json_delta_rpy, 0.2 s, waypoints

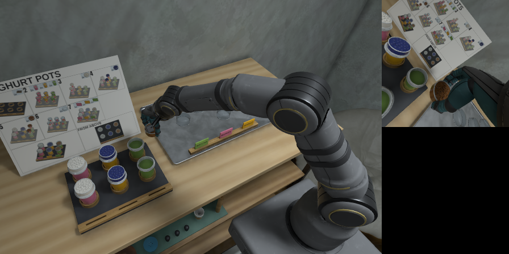R 542 257 127, 0 -1 -100, 98 21 -1, 44, tips 13 10 105, 18 66 105, 4 66 106. Base. Camera 6 435 738, 58 -36 -73, -48 -88 5

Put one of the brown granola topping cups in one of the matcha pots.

{"arm": {"position": {"x": 2.6, "y": 48.0, "z": 2.4}, "rotation": {"roll": 0.3, "pitch": -0.3, "yaw": 10.5}, "grip": 0.35, "thumb": {"thumb_x": 0.3, "thumb_y": 12.0, "thumb_z": -1.0}, "index": {"index_x": -0.4, "index_y": -7.2, "index_z": -1.0}, "middle": {"middle_x": 0.3, "middle_y": -4.3, "middle_z": -0.7}}, "base": {"forward": 0.1, "left": -0.1, "turn_left": 0.0}}
